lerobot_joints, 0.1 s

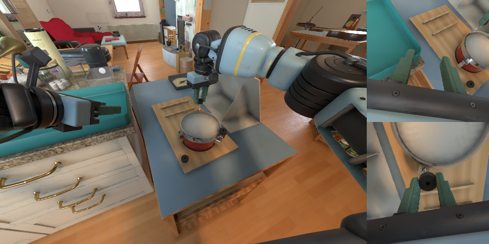R joints 132 15 -95 53 -80 94 -163, 659 -140 156, -1 1 -100, -36 93 1, 27. L joints 151 59 -104 135 -119 55 65, 517 158 249, 73 -36 -58, -44 -90 0, 43. Torso joints 331. Base. Head -8 44. Camera 220 -10 456, 72 -9 -69, -13 -99 0
{"right_j1.pos": 132.4, "right_j2.pos": 15.0, "right_j3.pos": -95.5, "right_j4.pos": 53.4, "right_j5.pos": -79.6, "right_j6.pos": 93.6, "right_j7.pos": -162.5, "right_grip.pos": 24, "left_j1.pos": 150.9, "left_j2.pos": 58.6, "left_j3.pos": -103.5, "left_j4.pos": 135.0, "left_j5.pos": -119.1, "left_j6.pos": 55.4, "left_j7.pos": 64.7, "left_grip.pos": 39, "t1.pos": 331.3, "forward.pos": 0.0, "left.pos": 0.0, "turn_left.pos": 0.0, "pan.pos": -7.5, "tilt.pos": 43.8}

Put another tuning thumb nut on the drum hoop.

{"right_j1.pos": 132.2, "right_j2.pos": 13.5, "right_j3.pos": -95.6, "right_j4.pos": 50.1, "right_j5.pos": -80.0, "right_j6.pos": 93.5, "right_j7.pos": -163.0, "right_grip.pos": 0, "left_j1.pos": 150.9, "left_j2.pos": 58.6, "left_j3.pos": -103.5, "left_j4.pos": 135.0, "left_j5.pos": -119.1, "left_j6.pos": 55.4, "left_j7.pos": 64.7, "left_grip.pos": 39, "t1.pos": 331.4, "forward.pos": 0.0, "left.pos": 0.1, "turn_left.pos": 0.0, "pan.pos": -7.6, "tilt.pos": 43.8}
